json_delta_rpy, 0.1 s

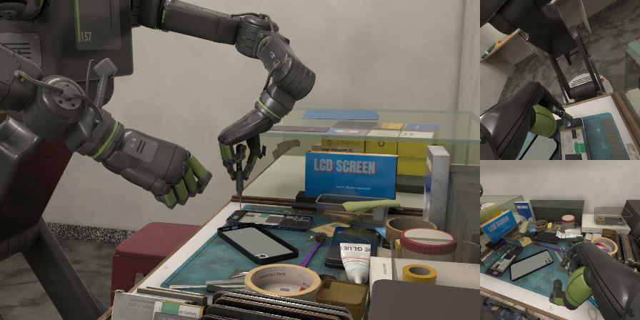R 370 -243 135, 0 65 -76, 100 0 0, 16, tips 17 25 107, 17 69 108, 6 44 74, -10 40 66, -21 39 59. L 368 53 94, -3 7 -100, 96 28 -1, 2, tips 17 -34 124, 16 -56 126, 6 -45 62, -10 -44 56, -20 -38 54. Base. Camera 690 -953 349, -29 93 -21, 95 30 -1

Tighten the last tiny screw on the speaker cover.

{"left": {"position": {"x": 0.6, "y": 1.3, "z": 0.3}, "rotation": {"roll": 0.3, "pitch": 0.0, "yaw": 4.7}, "grip": 0.00}}
